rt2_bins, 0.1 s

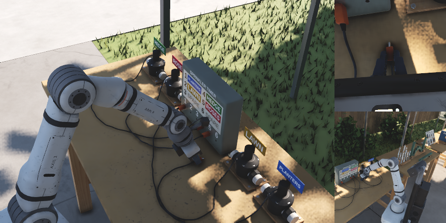R 600 -124 868, 39 -13 -91, -32 -95 0, 13. Camera -188 -801 1905, 54 56 -63, 72 -69 0

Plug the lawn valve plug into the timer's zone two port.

0 129 129 132 128 128 128 255
